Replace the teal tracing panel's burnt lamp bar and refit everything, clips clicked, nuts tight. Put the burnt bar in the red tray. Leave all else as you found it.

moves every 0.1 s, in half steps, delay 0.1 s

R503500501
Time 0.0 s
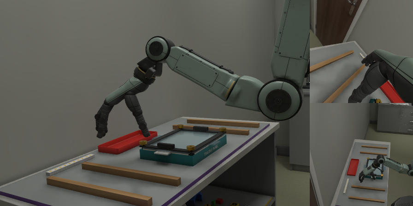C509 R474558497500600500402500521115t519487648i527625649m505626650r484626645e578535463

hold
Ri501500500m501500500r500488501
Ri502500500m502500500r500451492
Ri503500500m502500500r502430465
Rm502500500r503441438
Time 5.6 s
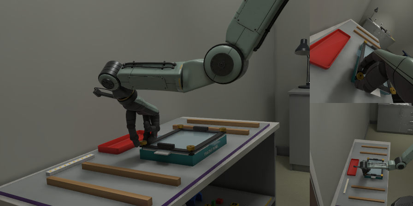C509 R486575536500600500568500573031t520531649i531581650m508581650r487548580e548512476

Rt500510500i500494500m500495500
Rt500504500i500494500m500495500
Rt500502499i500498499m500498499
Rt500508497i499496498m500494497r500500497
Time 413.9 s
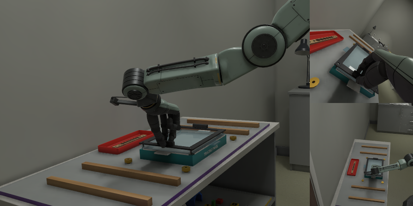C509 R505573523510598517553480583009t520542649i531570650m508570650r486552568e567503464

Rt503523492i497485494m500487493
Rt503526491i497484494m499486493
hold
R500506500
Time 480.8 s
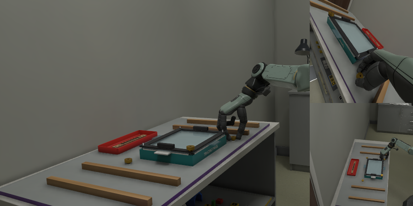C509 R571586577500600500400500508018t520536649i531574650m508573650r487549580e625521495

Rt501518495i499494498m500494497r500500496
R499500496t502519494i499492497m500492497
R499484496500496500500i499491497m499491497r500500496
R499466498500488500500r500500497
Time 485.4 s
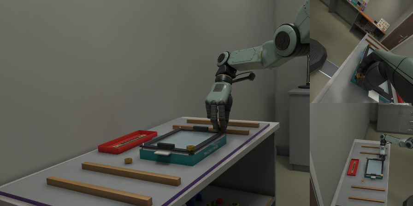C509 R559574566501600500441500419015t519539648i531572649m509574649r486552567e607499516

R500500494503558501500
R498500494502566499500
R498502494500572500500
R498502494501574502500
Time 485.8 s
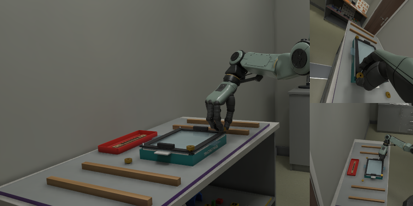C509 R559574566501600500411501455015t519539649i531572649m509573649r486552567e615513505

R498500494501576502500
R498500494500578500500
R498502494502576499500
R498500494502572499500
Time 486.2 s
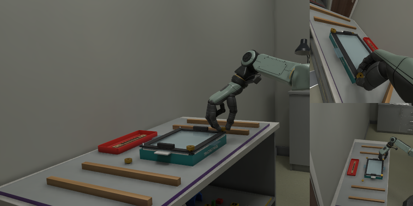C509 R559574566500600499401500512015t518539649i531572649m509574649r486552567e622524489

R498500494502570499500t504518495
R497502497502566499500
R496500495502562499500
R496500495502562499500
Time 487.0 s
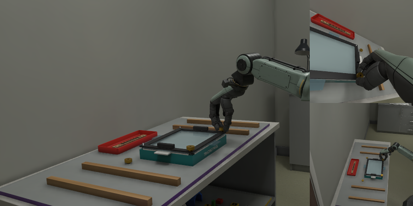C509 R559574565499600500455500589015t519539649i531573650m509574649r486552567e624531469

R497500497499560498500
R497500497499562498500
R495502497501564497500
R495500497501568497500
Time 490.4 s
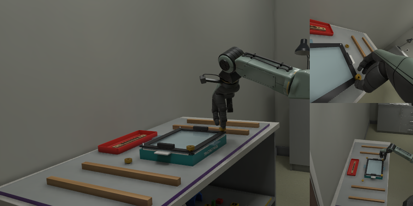C509 R558570566501600499492501600032t520530649i531581650m508581649r487549579e619530470

R501502497501438502500
R501502497501440502500
R501504497499440503500
R501504497498440501500
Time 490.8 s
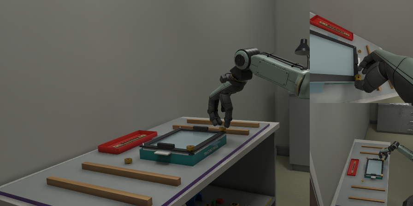C509 R559570566501600501447500585032t520530649i531581650m508581649r486548580e624531470

R502502499498438501500
R500500500498436501500
R501500497498434501500
R501500497498430501500
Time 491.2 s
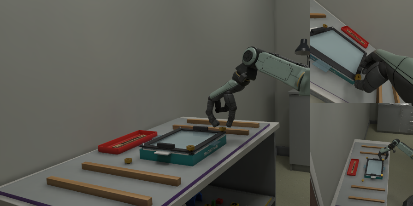C509 R559570566501600500414500550032t520530649i531581650m508581649r486548580e624529477

R500502500498428501500
R500502500498426501500
R501500497498424501500
R501500497498422501500
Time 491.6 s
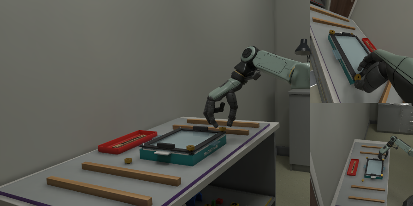C509 R559570566500600501400500498032t520530649i531581650m508581649r486548580e621523490

R501502497497424499500
R499506498497430499500
R499510498497436499500
R501510497499444498500
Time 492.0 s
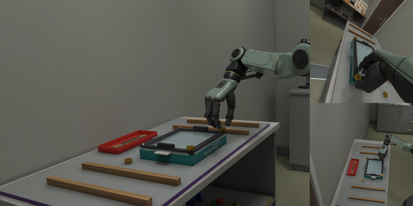C509 R559571566499600501417500444032t520530649i531581650m508581649r486548580e614512506

R501506496499454498500
R501506496499460498500
R501506496500462500500
R501504496500470500500
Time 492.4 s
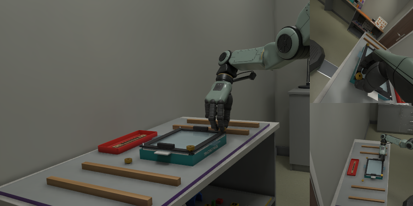C509 R559573566500600500443500418032t520530649i531581650m508581649r486548580e607500516

hold
R502498493
hold
hold
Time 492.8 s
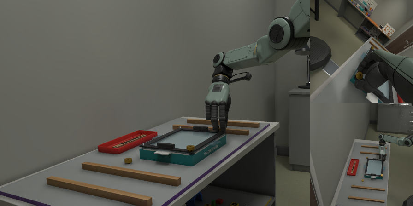C509 R559574566500600500455500411032t520530649i531581650m508581649r486548580e604494519

hold
hold
R502498493
hold
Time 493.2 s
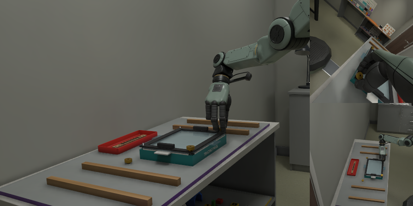C509 R559574566500600500455500411032t520530649i531581650m508581649r486548580e604494519

hold
hold
Rt500504500i499497500m500497500
R502498493500504500500t500506500i499496500m500496500
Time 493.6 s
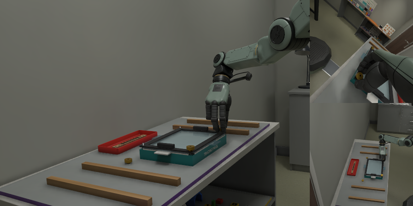C509 R559574566500600500455500411031t520531649i531581650m508581649r486548580e604495519

R502498493t500506500i500496500m500496500
R503500495500506500500t500505500i500496500m500496500
R501502496500512500500t500500499i500496500m500496500
R500502494500518500500i500496500m500496500
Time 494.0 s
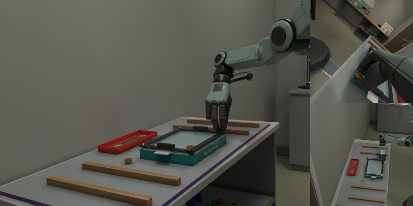C509 R559574566500600500451500413021t520536649i531576650m508576650r486548580e605496519

R500500494500530500500t500507498i500498499m500499499r500500499
R503500495502544499500t501516496i499497498m500497498r500500496
R503500495503550501500t502520495i499495498m500495497
R500500494501558502500m500494497r500500496
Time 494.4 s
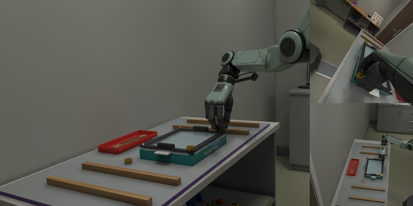C509 R559574566501600500430501429018t518538648i531574649m508575649r486549577e610504513

R498500492500568500500t504517495i499494498m499493497r500500497
R498500492500574500500r500500497
R498500494501576502500r500501497
R498500494501578502500r500501497
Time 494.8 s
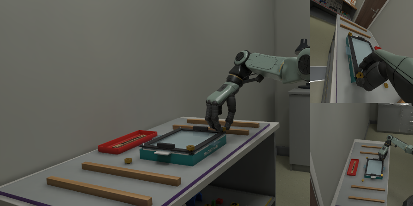C509 R559574566501600500404501474017t518538648i531574649m507574649r486549573e618517499

R498500492501578502500
R496500493502576499500r500501497
R496500495502572499500
R496500495503568501500
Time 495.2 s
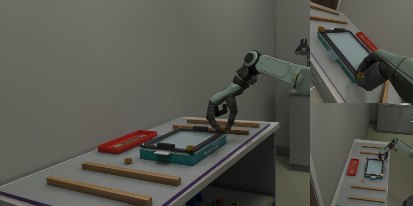C509 R560574566501600499405501531017t518539648i531574649m507574649r486550570e623527483

R494500495503564501500t505516495r500501498
R494500495502562499500
R494500495502562499500
R494500495502562499500
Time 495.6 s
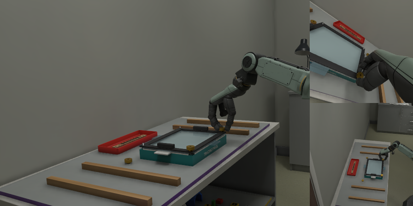C509 R559574566500600500431500572017t518539648i531574649m507575649r486551567e625531472

R495500497500560500500
R495500497500560500500
R495500497501560497500
R493500498501562497500
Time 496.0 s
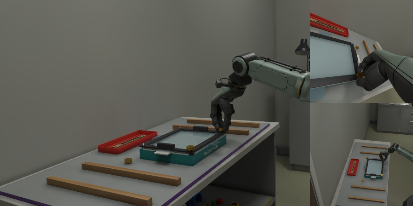C509 R559574565499600499471500596017t519539648i531575649m507575649r486551567e623531468

R493500498502564499500
R496500499502566499500
R496500499499570498500
R494500500499574498500
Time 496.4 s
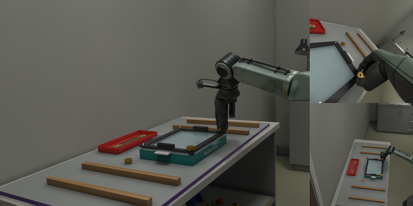C509 R559574565499600500520500598017t519539648i531575649m507574649r486551567e617530470

R496500501499576498500
R496498501499578498500
R496498501499578498500
R496498501499568498500
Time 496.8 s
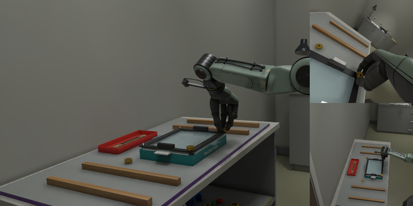C509 R559574565499600500571500570016t519539648i531575649m507574649r486551567e604523478

R498498501499540498500
hold
hold
R498498501499498498500t504514496m500494498
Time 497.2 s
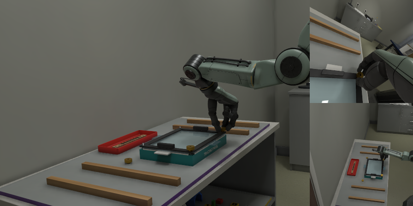C509 R559574566500600500586500551017t519539648i531575649m507575649r486551567e597517485

Rt502506498i499497499m500497499
R500498500500496500500t499500500i500501500m500501500
R500498500500490500500t500499500
R499496498500480500500i500501500m500501500
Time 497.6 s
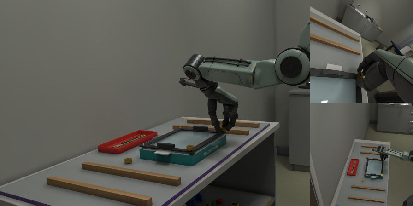C509 R559574566500600500585500553019t518537648i531576649m507576649r486551567e597517485

R499494496500466500500t501500500i500501500m500501500
R499492496500446500500t500499500i500502500m500502500
R501490496500432500500t500497500i500503500m500504500
R503488495500426500500t500496500m500503500r500499501
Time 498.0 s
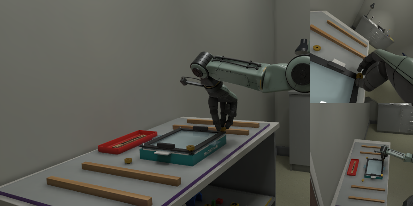C509 R558572566500600500564500577022t519536648i531577649m507578649r486551567e602522480

R501488497501424502500t500496500r500498506
R501492497501426502500i500502500m501501500r500498509
R501498497503428501500i500502501m501501501r500499509
R501502497503432501500r500499506
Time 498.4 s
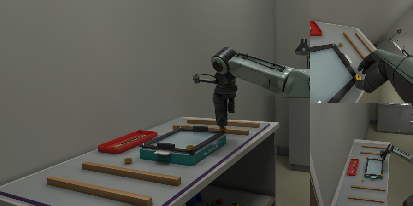C509 R559570566501600499512500599029t519532648i531580649m508580649r486549574e614529472

R501502497501436502500t501499500
R501502497501436502500r500500502
R501502497501438502500
R501502497498440501500
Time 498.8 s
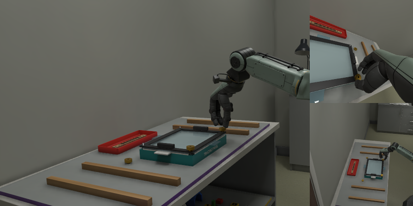C509 R559570565500600501462500593031t519531648i531581650m508581650r486548579e622531469

R501502497498438501500
R500502500499438503500
R500502500499438503500
R502502499500436500500
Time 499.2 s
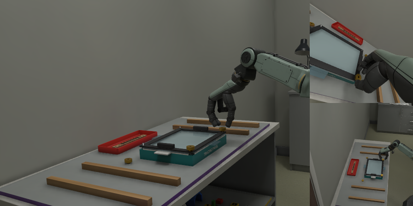C509 R559570565500600500424500566031t520531648i531581650m508581650r486549580e624531472

R501502497498434501500
R499500498498430501500
R500500500498428501500
R502502499498426501500
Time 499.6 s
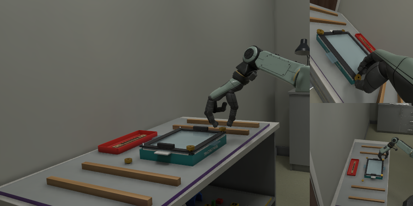C509 R559570566500600501402500519031t520531648i531581650m508581650r486549580e623527482

R501500497497424499500
R499500498497422499500
R499502498497424499500
R499506498497430499500
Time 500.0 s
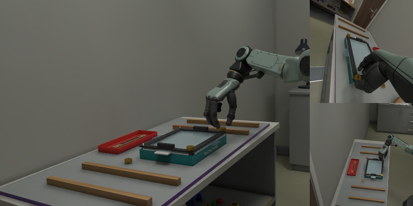C509 R559571566500600501408500462031t520531648i531581650m508581650r486549580e618518498

R501510497497436499500
R501510497497444499500
R501508496500452500500
R501506496500458500500
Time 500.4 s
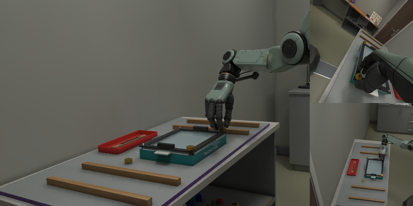C509 R559573566500600500435500424031t520531648i531581650m508581650r486549580e610505512

R501506496499462498500
R501502496499474498500
R500500494500488500500
hold
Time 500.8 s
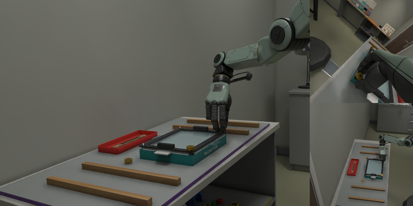C509 R559574566500600499455500411031t520531648i531581650m508581650r486549580e604495519

hold
hold
Rt500499501i500499500m500499500
R501498496500502500500t500503501i500495500m500496500
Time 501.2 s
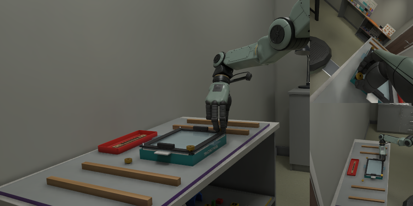C509 R559574566500600500455500411031t520531648i531581650m508581650r486549580e604494519

R502498493500504500500t500504500i500494500m500495500
R502500493500506500500t500506500i500494500m500494500
R502500493502506499500t500506500i500495500m500495500
R501500496502510499500
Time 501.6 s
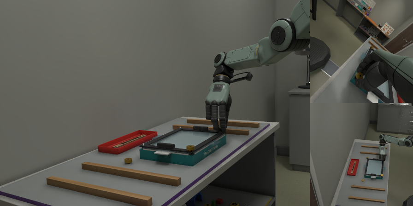C509 R559574566500600500452500412021t520535649i531575650m508575650r486549580e604495519

R501502496500518500500t500503499i500497499m500498499
R501500496500532500500t501509497i499495498m500496498r500500498
R501500496500546500500t502514495i499493497m500494496r500500496
R501500496501552502500t502513496m500494498
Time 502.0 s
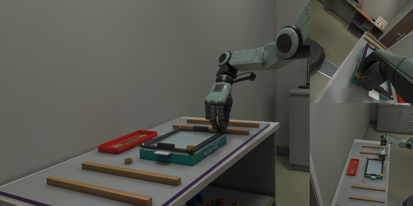C509 R559574566501600500437500423017t519537649i531573650m508573650r486549578e608501515

R501500496501560502500m500495498r500500497
R500500494500568500500t502514496i498493498m499494498r500500497
R500500494500574500500t503516495i498492498m499493497r500500497
R500500494503576501500r500501497
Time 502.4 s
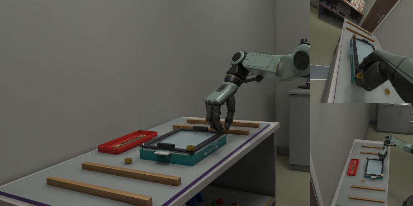C509 R559574566501600499408500461016t518538648i531572649m508573649r486549574e616514503

R498500494503578501500r500501497
R498500494500578500500r500501497
R498500494500574500500
R498500494502570499500r500501497
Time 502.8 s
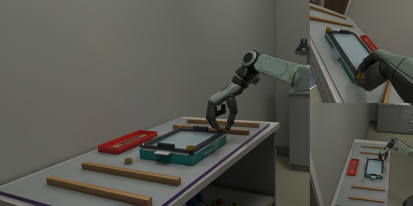C509 R559574566500600499402500520015t518538648i531572650m508573649r486550570e622525486

R498500494502566499500
R498500494502564499500
R496500495502562499500
R496500495502562499500
